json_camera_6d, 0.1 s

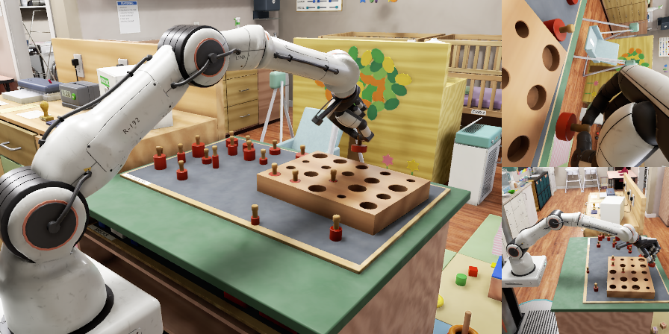R 322 -81 1258, 67 63 39, -30 -25 92, 1, tips 24 49 154, 26 80 157, 9 63 89, -15 60 80, -31 60 72. Base. Camera 494, -3 -94 -35
{"arm": {"position": [0.322, -0.081, 1.258], "rotation": [-0.680, 0.733, -0.027, -0.304, -0.248, 0.920], "gripper": 0.001, "thumb": [0.024, 0.049, 0.154], "index": [0.026, 0.080, 0.157], "middle": [0.009, 0.063, 0.089], "ring": [-0.015, 0.060, 0.080], "little": [-0.031, 0.060, 0.072]}, "base": [0.000, 0.000, 0.000]}

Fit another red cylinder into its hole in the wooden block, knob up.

{"arm": {"position": [0.297, -0.083, 1.265], "rotation": [-0.708, 0.704, 0.057, -0.168, -0.247, 0.954], "gripper": 0.000, "thumb": [0.025, 0.055, 0.151], "index": [0.027, 0.073, 0.154], "middle": [0.009, 0.063, 0.089], "ring": [-0.015, 0.061, 0.080], "little": [-0.030, 0.059, 0.073]}, "base": [0.000, 0.000, 0.000]}
